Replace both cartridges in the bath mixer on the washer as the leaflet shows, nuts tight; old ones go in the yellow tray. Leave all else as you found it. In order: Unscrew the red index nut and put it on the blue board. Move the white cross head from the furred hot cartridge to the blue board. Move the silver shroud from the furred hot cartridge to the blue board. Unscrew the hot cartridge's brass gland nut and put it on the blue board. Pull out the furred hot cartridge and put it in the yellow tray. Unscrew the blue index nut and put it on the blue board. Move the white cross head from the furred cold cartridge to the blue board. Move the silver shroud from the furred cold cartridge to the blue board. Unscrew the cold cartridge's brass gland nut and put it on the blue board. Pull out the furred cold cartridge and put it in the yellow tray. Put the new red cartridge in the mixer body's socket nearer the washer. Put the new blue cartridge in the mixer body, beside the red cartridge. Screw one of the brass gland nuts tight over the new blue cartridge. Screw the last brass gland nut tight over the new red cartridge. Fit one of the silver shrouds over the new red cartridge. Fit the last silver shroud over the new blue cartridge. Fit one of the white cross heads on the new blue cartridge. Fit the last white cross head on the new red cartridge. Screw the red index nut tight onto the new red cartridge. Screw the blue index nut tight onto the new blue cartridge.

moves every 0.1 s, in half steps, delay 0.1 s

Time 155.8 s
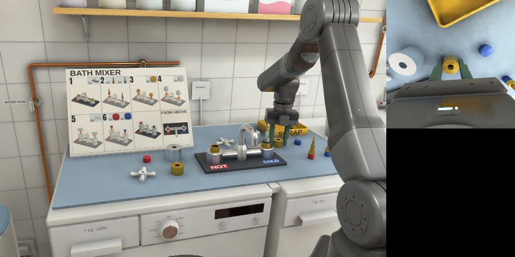C521 R582614512500600500600500495039e577501437

hold
R501500498501500498519
hold
hold
hold
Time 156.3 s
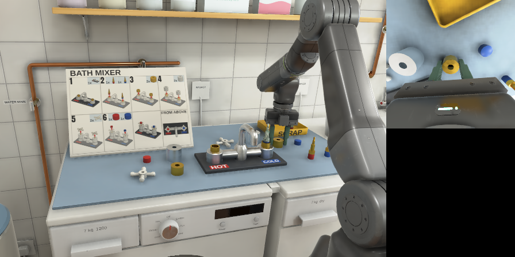C521 R582614512501600500600499495058e577502437

hold
hold
R501482496
R501454496
R498426493500498500478
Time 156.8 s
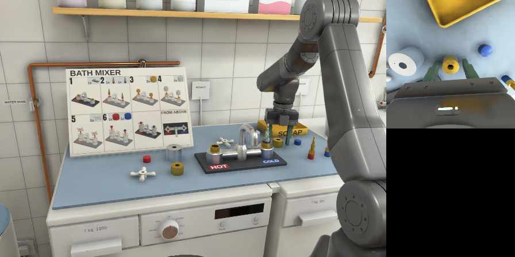C521 R582612512501600500600499495058e578500435

R493406488500494500500
R484402477500492500500
R474410459500490500500
R462424443499490502500
